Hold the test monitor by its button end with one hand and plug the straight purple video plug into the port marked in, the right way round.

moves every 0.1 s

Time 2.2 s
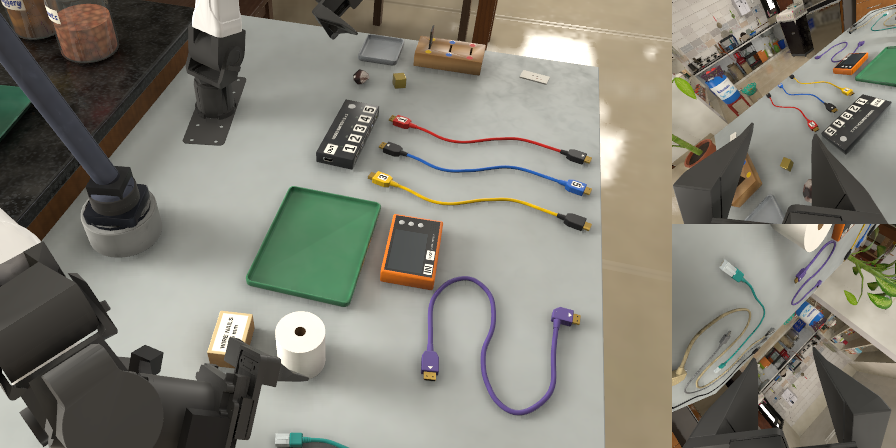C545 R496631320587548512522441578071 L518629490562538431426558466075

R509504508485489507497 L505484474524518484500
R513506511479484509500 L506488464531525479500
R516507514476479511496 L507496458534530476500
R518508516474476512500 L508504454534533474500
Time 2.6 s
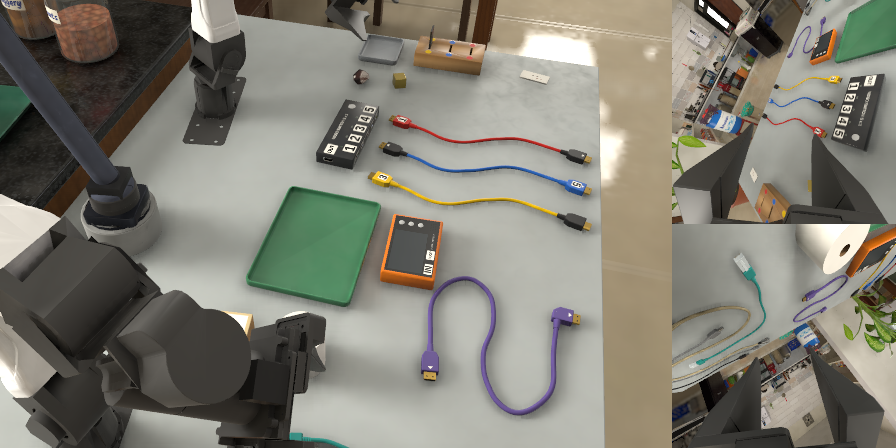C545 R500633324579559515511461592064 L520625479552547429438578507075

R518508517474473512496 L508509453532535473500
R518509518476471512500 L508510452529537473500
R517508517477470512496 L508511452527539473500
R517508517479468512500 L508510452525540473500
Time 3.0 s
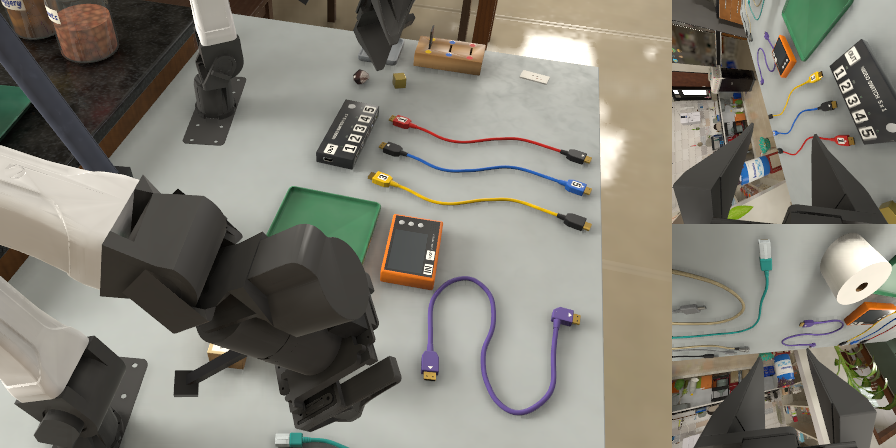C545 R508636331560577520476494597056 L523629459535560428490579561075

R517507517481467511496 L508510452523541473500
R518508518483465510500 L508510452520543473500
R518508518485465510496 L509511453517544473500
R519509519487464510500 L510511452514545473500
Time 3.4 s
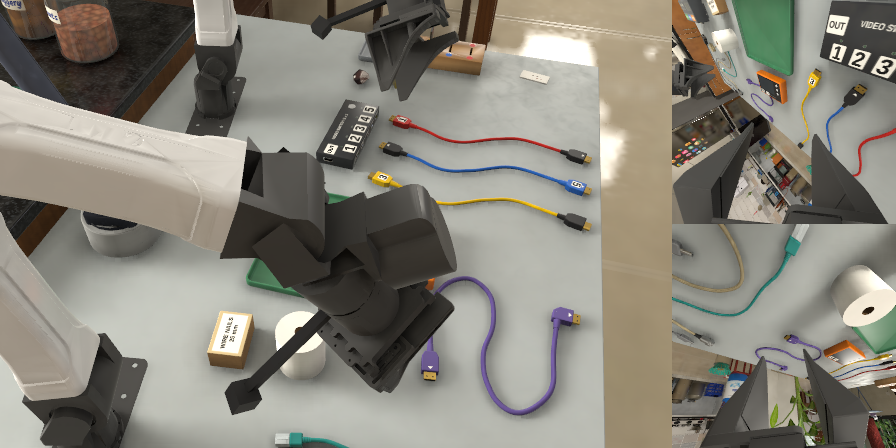C545 R516639337539588525436507577048 L526633441518568429551555566075

R519510518489463509497 L510511452511545473500
R519512518491463508500 L509512452509546474500
R519513519494465508500 L508513454506545475500
R519515520496468507500 L508515455504543477500
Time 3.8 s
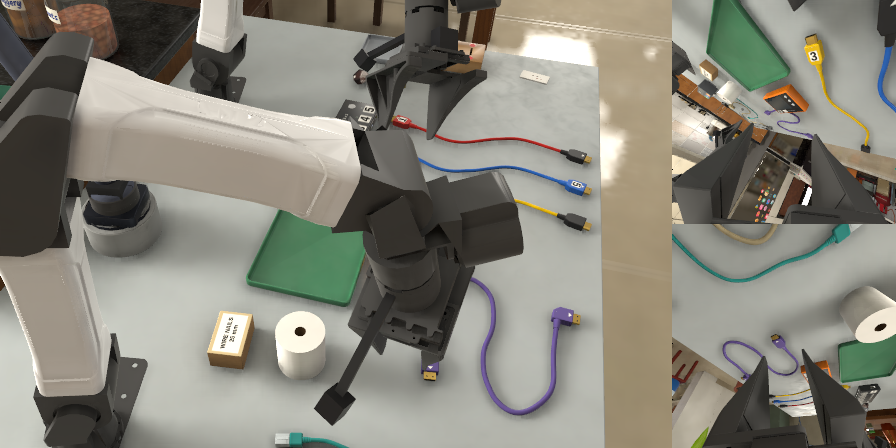C545 R523643344517594528408505539045 L530637423500572430593525526075

R519517519498474506500 L507517458502539480500
R518518517500480504500 L507521461500533483500
R517519515500486503500 L506525465499526487500
R513517512500491502500 L505524471499519490500
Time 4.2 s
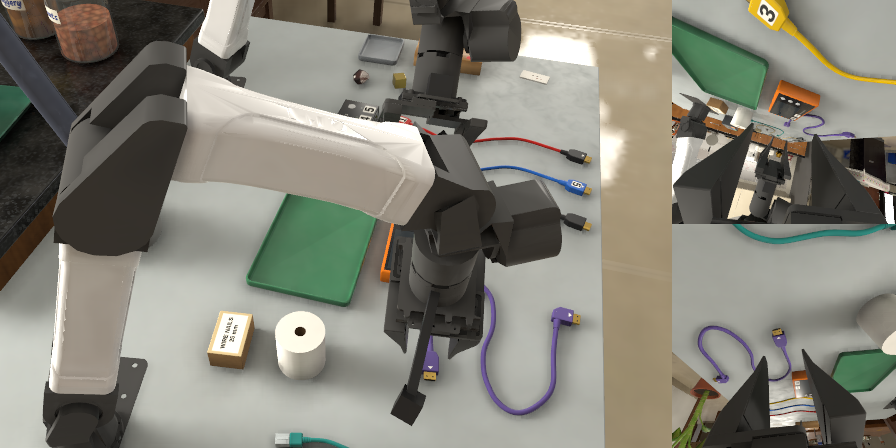C545 R529649349507595530402501518045 L532644411488573433599507490075

R509513509500494502500 L504519477499514493500
R506507506 L503512486499508496500
L503507493
R501502502501499500500
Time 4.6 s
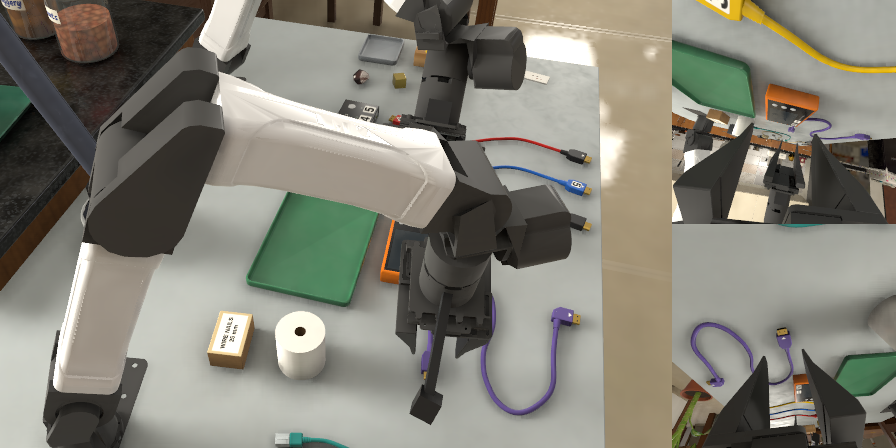C545 R532652352504595530401500513045 L533649405484573434598501478075

R500501501
L501500499
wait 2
R499503503500500501500 L501502499501500498500
R498507505500501501500 L500505499503500496500
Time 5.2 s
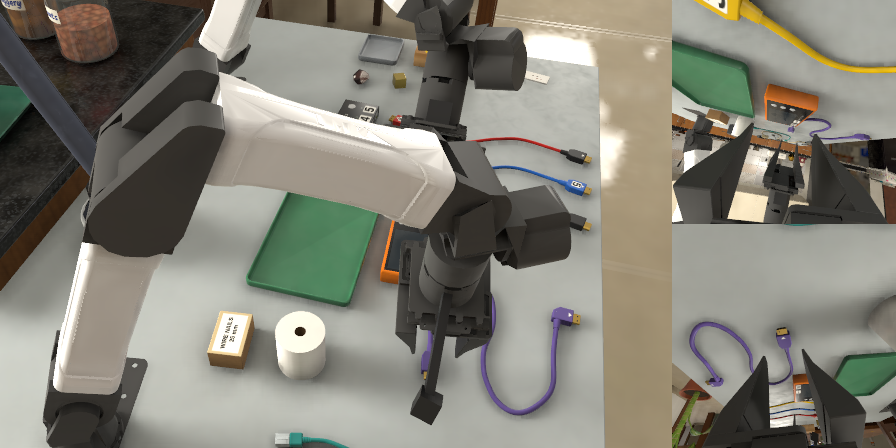C545 R532652352504595530401500513045 L533649404485573434597501478075

R499511507 L500510499505499494500
R499514507 L501512499505499494500
R500513505 L501513499
R500511503 L501511500502500498500
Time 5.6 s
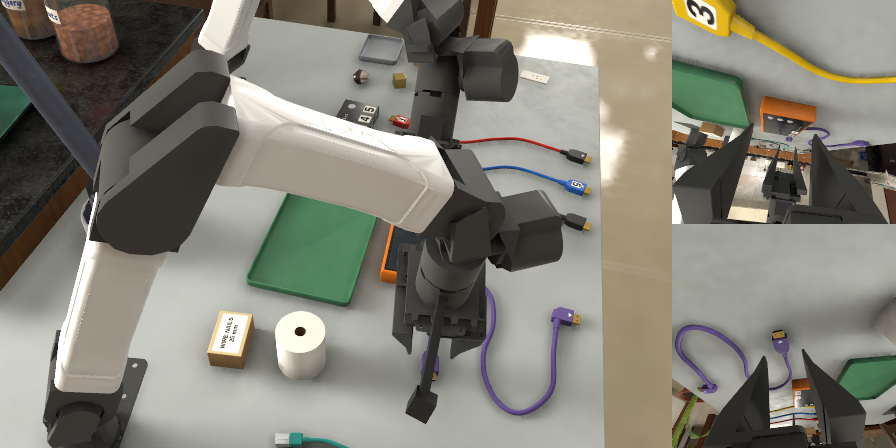C545 R531656354503595530401499513045 L533653404489578438597496478075

hold
R500504501 L501504500
hold
R500502500
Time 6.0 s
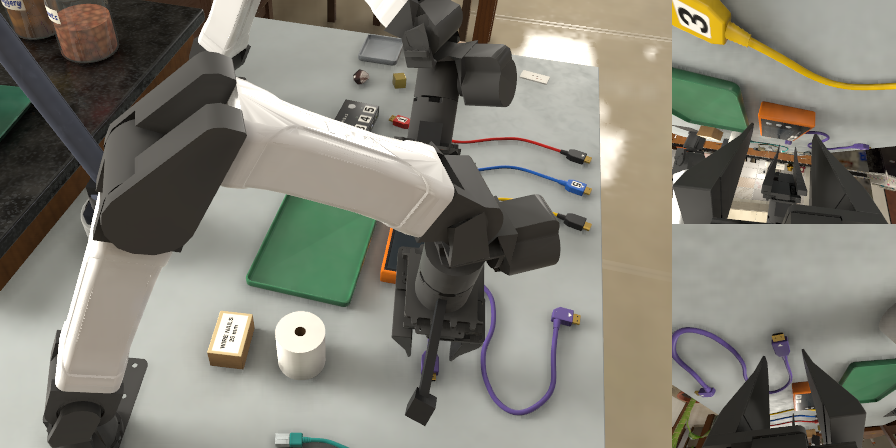C545 R531658355503595531401499513045 L533655404490578438597496478075

hold
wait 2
R501503501499501500500 L500504500
R502504501 L500507499
R502506501 L500511500
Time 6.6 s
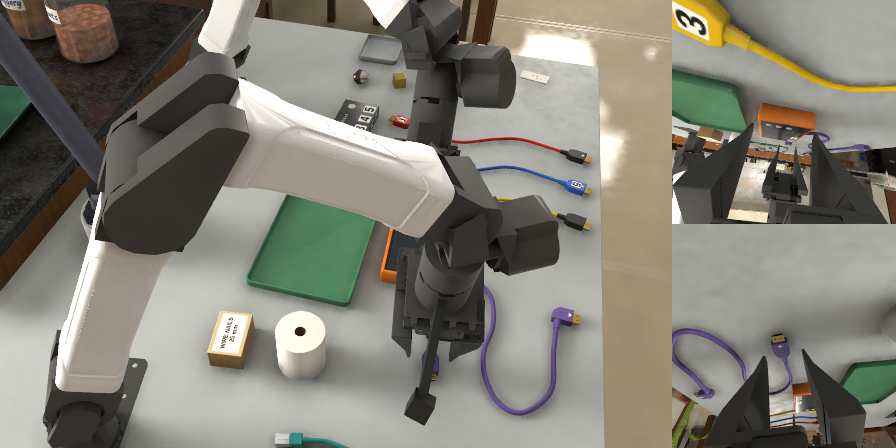C545 R531659355503595530401499514045 L533656404490578439597496478075

R502507501 L500514500
R501508500 L500514500
R501507499500500500460 L501512500500500500460
R500505499500500500460 L501508500500500500460
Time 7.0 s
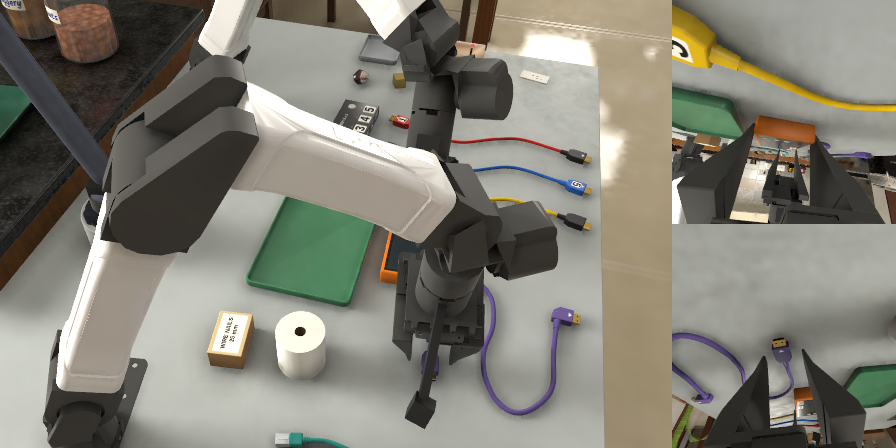C545 R532661355503595530401499514036 L533660404490578438597495478069

R500503500500500500464 L500506501501500500490
R500502500 L500506501501500500490
R500501500 L500505501501499500490
R501495501500502500500
R503489502500504500500
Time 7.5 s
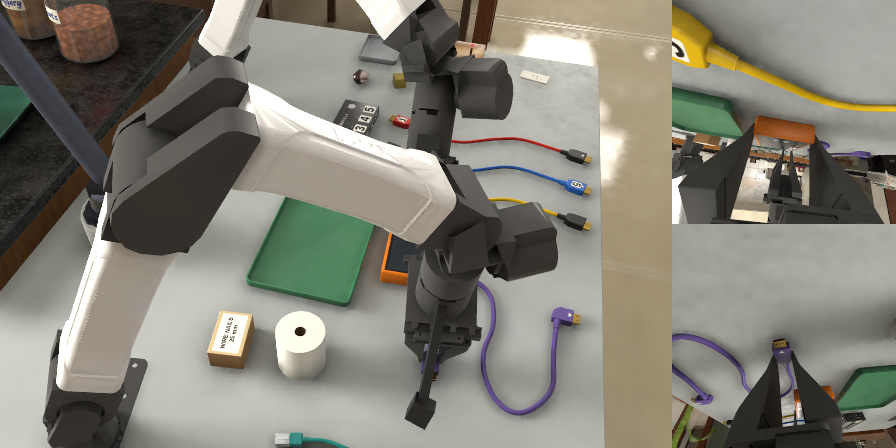C545 R532661355504595530401499514019 L533660404490578438597495478070

R507483505500512500500
R510481508499519500500
R512485510499526500500
R512491511499530500500
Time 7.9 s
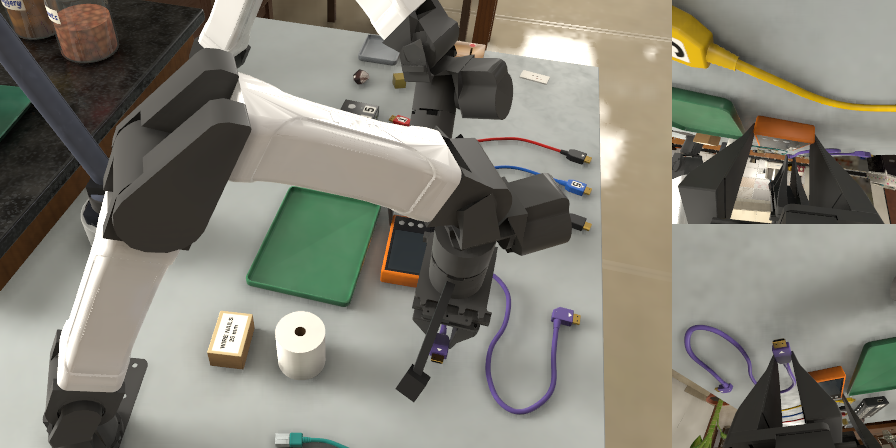C545 R535655358510595528406499535019 L533660404490577438597495478070

R513496511500532500500
R514497511500532499500
R515498511500532499500
R515499511499532500500
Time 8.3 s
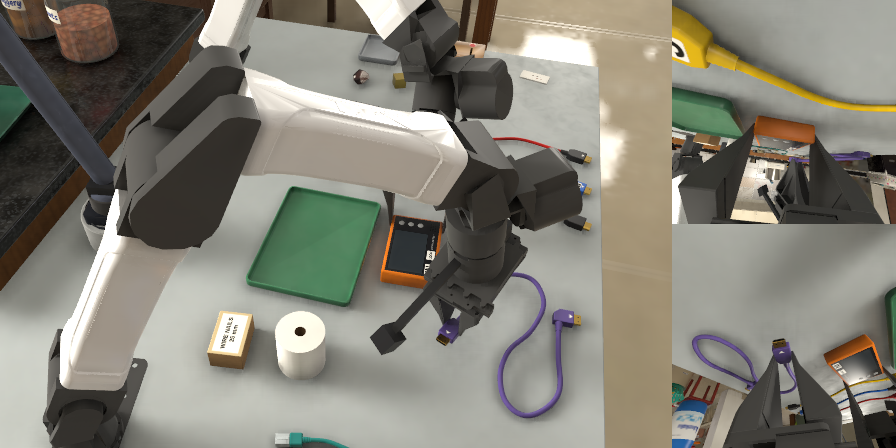C545 R540653362520595522428499569019 L533660404490577438597495478070

R515500511499532500500
R515499512500532499500
R513500513500532499500
R513500514500532499500
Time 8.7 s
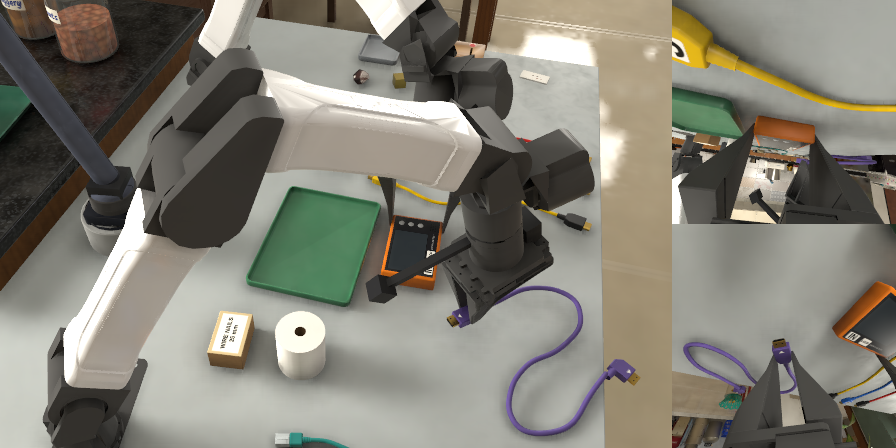C545 R545653366527595512462500592019 L533660404490577438597495478070

R512502516499532500500
R511503520499532500500
R509504525499530500500
R507505528500528500500
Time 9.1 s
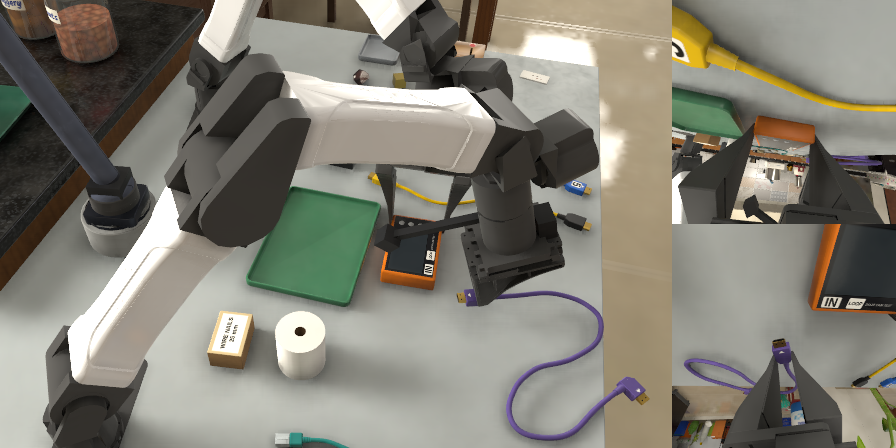C545 R549654373530595500500500600019 L533660404490577438597495478070

R504507527500523500500
R500508522499517500500
R495508514499510500500
R492508507
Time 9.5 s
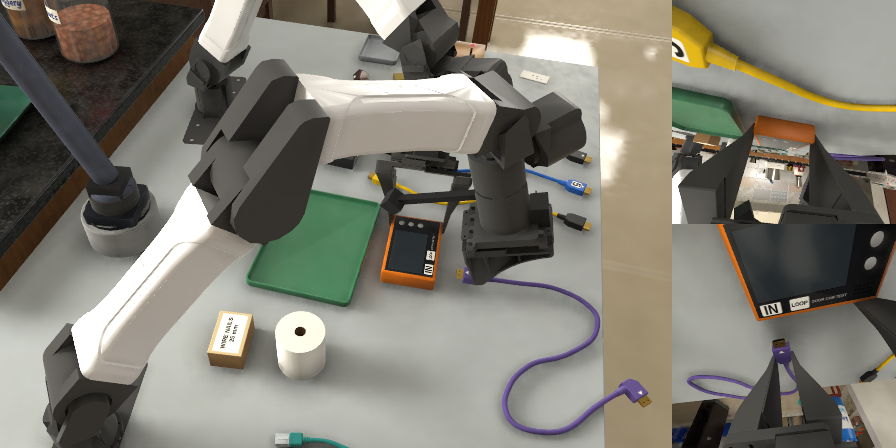C545 R550656382530595493523500597019 L533660404490577438597495478070

R493507502
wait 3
R501498500
hold
hold
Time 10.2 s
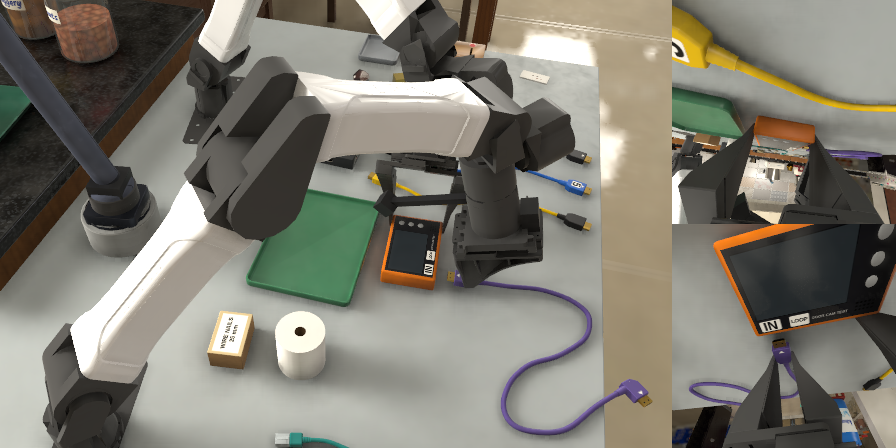C545 R548658383529595492524500597019 L533660404490577438597495478070

R499499500
R496500500501501498500
R495501500
R495500501
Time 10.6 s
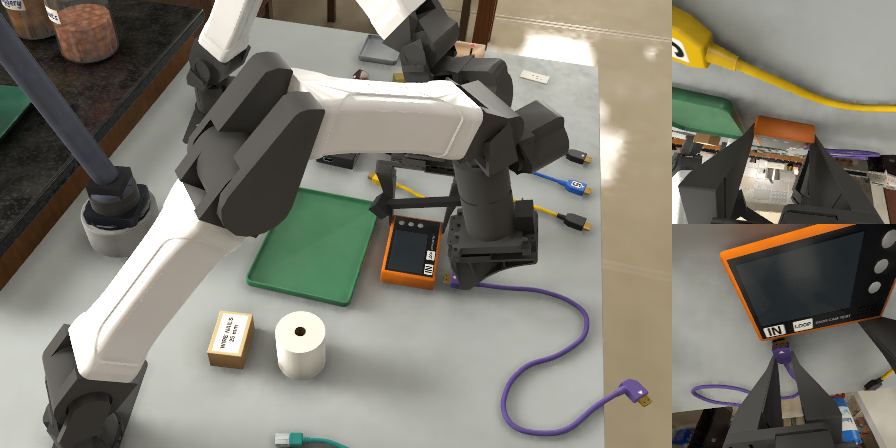C545 R546659383530595493524499597019 L533660404490577438597495478070

R497499502500501499500
hold
hold
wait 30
R499499500
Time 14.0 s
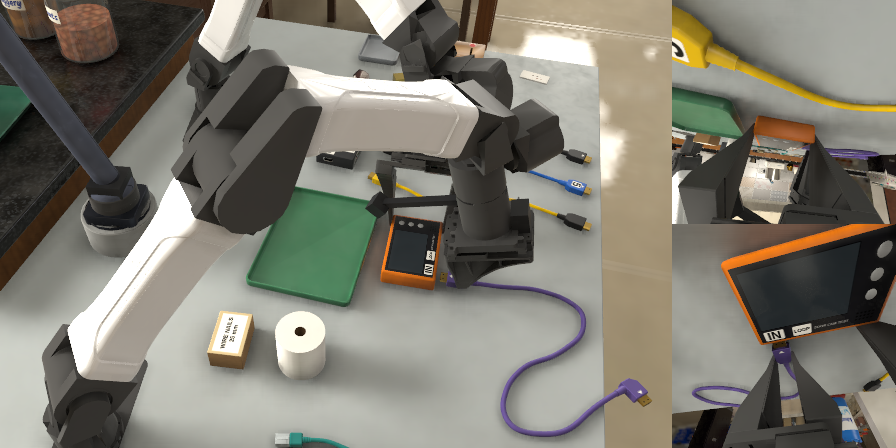C545 R546659383530595493525500597019 L533660404490577437597495478070

R497499501501501498500
R496499501
R496499501500501499500 L501506502
R493500501500500502500 L505506502502499498500
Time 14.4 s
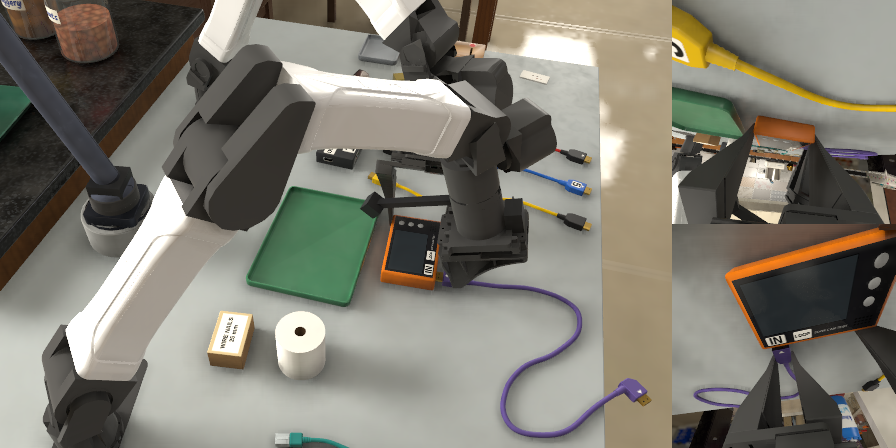C545 R544659383531595493525499597019 L533660404490577437597495478070

R487501500500500505500 L511506503503498496500
R479502500500499508500 L519507505504496493500
R470503499499498512500 L527507506505495490500
R460504499499497517500 L536507508506492486500
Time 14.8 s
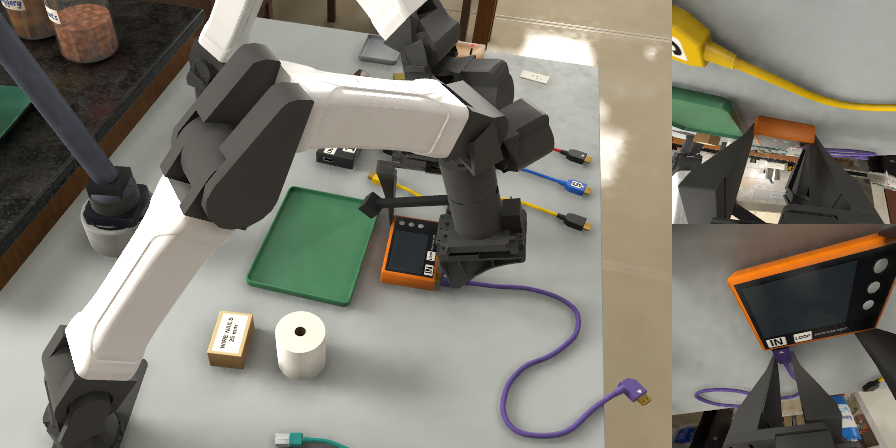C545 R543659384530595493524499597019 L534660404490578438598495479070

R449504498499497522500 L546507510506490481500
R437503497499497527500 L556505512507487477500
R426503496498496531500 L567502513507485472500
R417502495498496536500 L577498512507483468500
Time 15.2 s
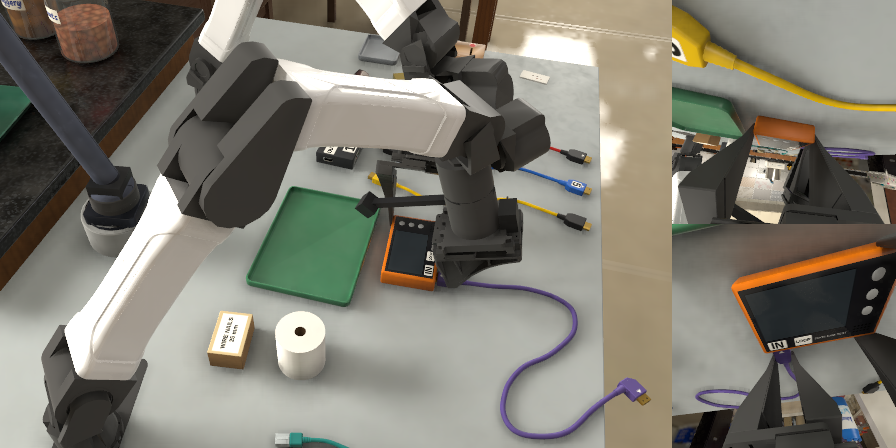C545 R541660384529596493524500597019 L535661405492578438598494480070

R410500494498496539500 L586493512506481465500
R406499493498496542500 L591490512506480463500
R404498493498496543500 L593489511506480462500
R407499492498497542500 L589490511506481462500
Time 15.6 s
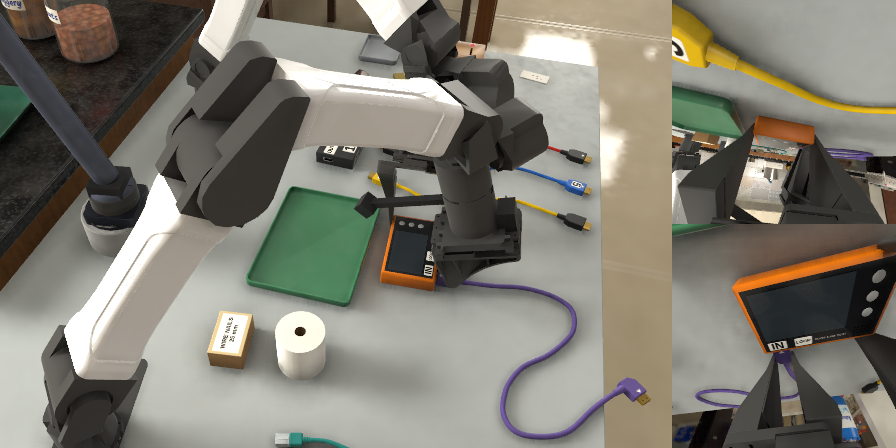C545 R540660384528596493523500597019 L535661405493578438598495481070

R413499492498497539500 L583493510506483464500
R427501494499497533500 L568499509507486470500
R444502495499498525500 L552504508507490477500
R461502496500499518500 L535505505506494484500
R478501497500500510500 L519505502504498490500
R493499499501501504500 L505505500503500495500
R506497500501502498500 L493505499502502501500
R511496500501502495500 L487506501502503503500
R514495501501502494500 L485508504503503505500
L485508505
R513496503
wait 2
R506497504502501497500 L493507505503502502500
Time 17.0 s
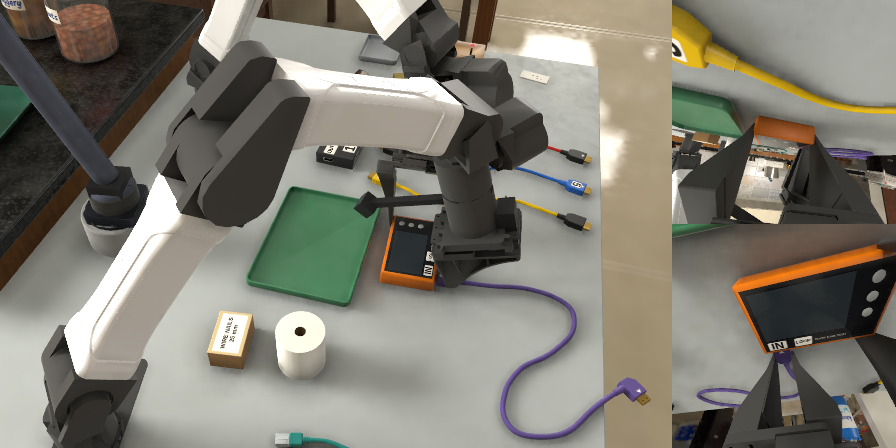C545 R543659383531595492525500597019 L532660403489577437598496479070

R501498504502500499517 L500506504503501500510
R500499504502500500500 L501505503503501499500
L500504503
hold
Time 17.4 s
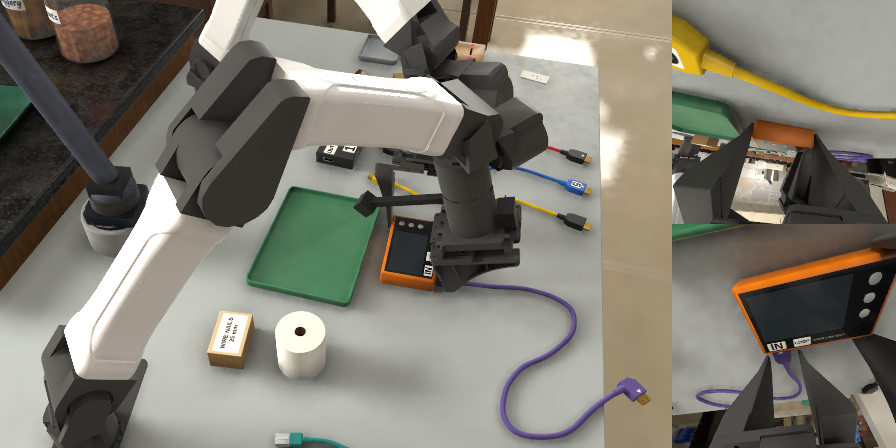C545 R542659384531595493525499597036 L533661404490578438598495479075

R501498501 L499501502
R502493501 L499497505
R502487500 L500491507
R501478497 L501484510
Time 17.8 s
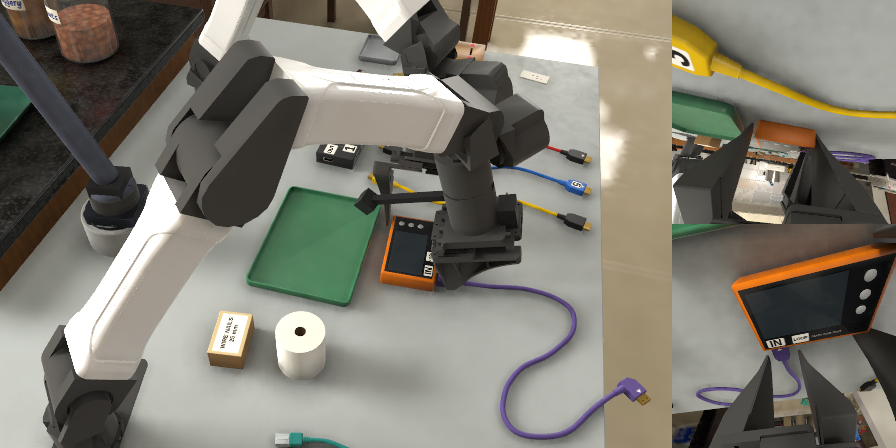C545 R543657383531595493525499597036 L533660405489578439597496478075

R498472493 L503479513
R494467486 L504474518
R490465479 L504469521
R488464474 L505464525
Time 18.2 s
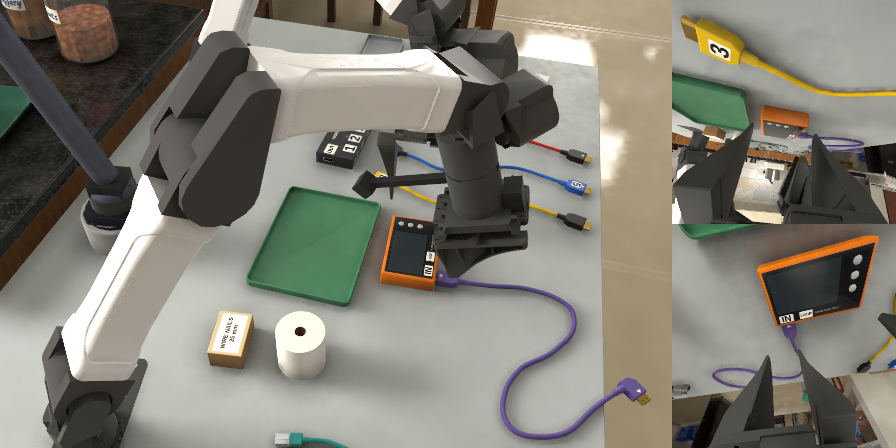C545 R541646379531595493526498597036 L534651411490579439598496478075

R487466473 L505463526499500500500
R488473478 L504469522
R491481485 L503478515
R495491491 L502488508
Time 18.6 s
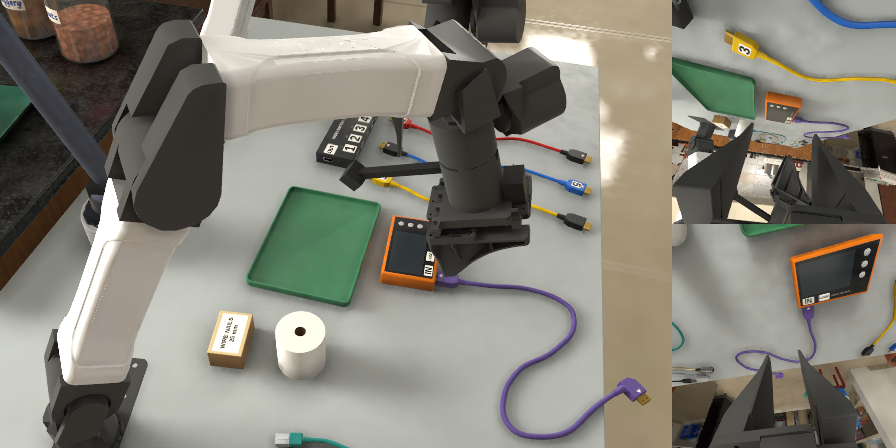C545 R537636371531595493526498597036 L536641419490579439598496479075

R497496496
hold
hold
hold
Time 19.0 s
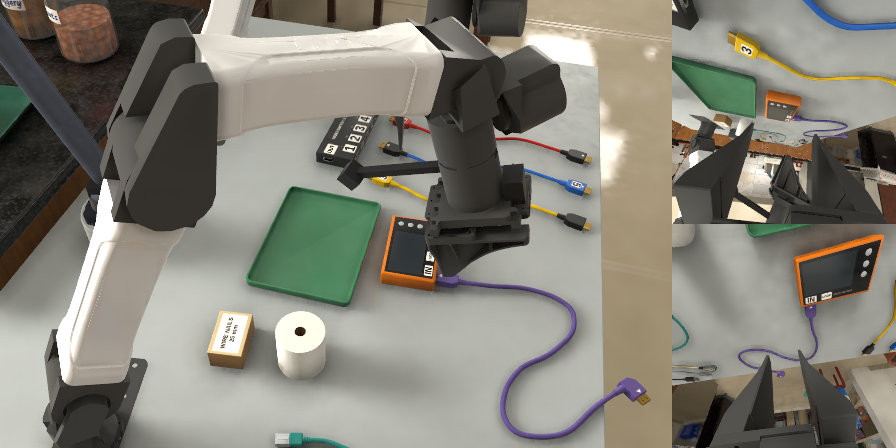C545 R537635370531595493526498597036 L537640420490579439598496479075

hold
hold
hold
hold
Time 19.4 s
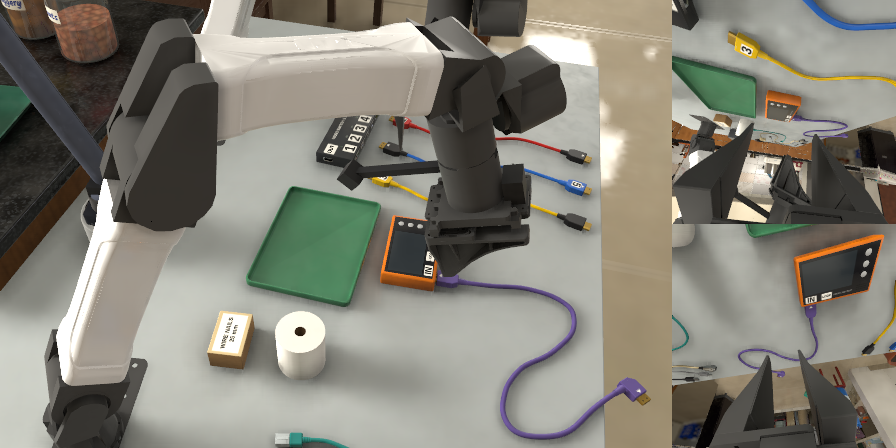C545 R537635370531595493526498597036 L537640420490579439598496479075

hold
hold
hold
hold
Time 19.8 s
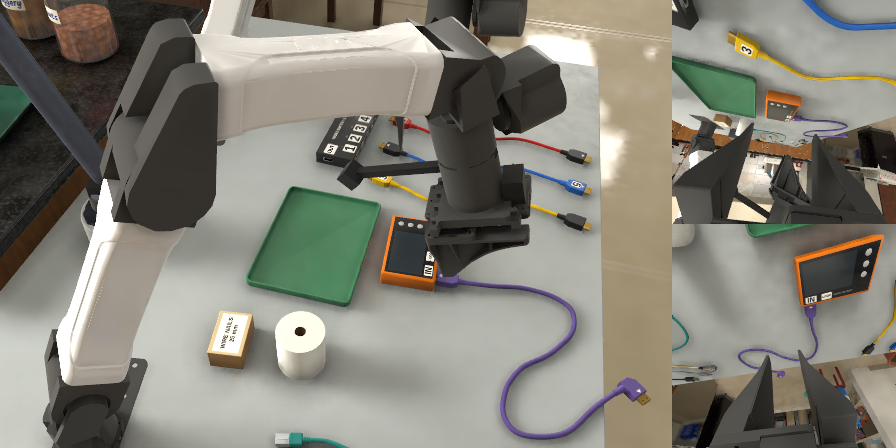C545 R537635370531595493526498597036 L537640420490579439598496479075

done
